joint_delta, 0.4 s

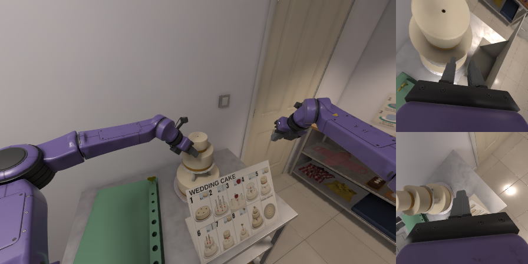R joints 114 19 71 48 95 74 -2, 744 -131 386, 50 29 -82, 19 -96 -22, 0. L joints 126 54 60 99 93 59 -1, 612 207 319, 48 -36 -80, -44 -89 14, 30. Torso joints 760. Base. Camera 136 28 721, 82 27 -50, 31 -95 0

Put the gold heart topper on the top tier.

R500500500499500500500500 L454641480491559502198500
